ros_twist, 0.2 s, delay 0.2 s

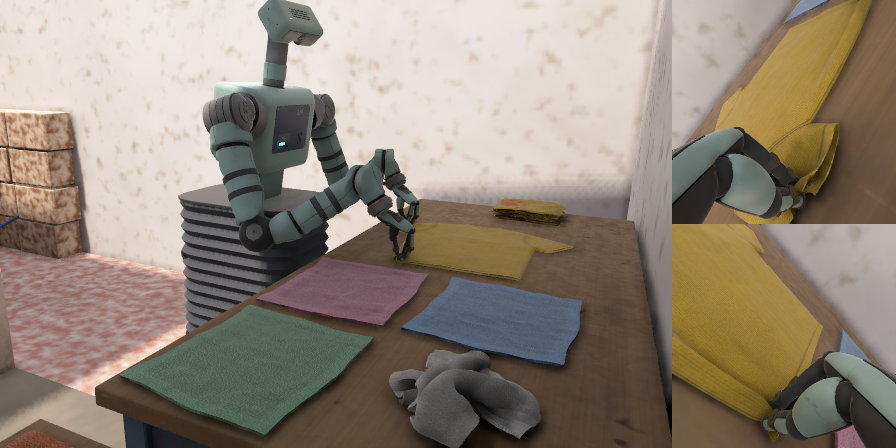R 502 -151 814, 0 0 -100, 100 -1 0, 0, tips 13 31 106, 18 43 106, 3 42 105. L 413 159 814, 0 0 -100, -97 23 0, 0, tips 12 -31 105, 18 -41 105, 3 -40 105. Base. Camera 909 -1362 1214, -42 87 -25, 90 44 1

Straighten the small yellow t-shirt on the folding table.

right_twist: {linear: {x: -0.029, y: -0.001, z: 0.027}, angular: {x: 0.00, y: 0.00, z: 0.00}}
right_gripper: {position: 0.000}
right_thumb: {thumb_x: 0.000, thumb_y: 0.005, thumb_z: -0.005}
right_index: {index_x: 0.000, index_y: 0.000, index_z: 0.000}
right_middle: {middle_x: 0.000, middle_y: 0.000, middle_z: 0.000}
left_twist: {linear: {x: -0.025, y: -0.001, z: 0.025}, angular: {x: 0.00, y: 0.01, z: 0.02}}
left_gripper: {position: 0.000}
left_thumb: {thumb_x: 0.000, thumb_y: 0.000, thumb_z: 0.000}
left_index: {index_x: 0.000, index_y: 0.000, index_z: 0.000}
left_middle: {middle_x: 0.000, middle_y: 0.000, middle_z: 0.000}
cmd_vel: {linear: {x: 0.000, y: 0.000}, angular: {z: 0.00}}
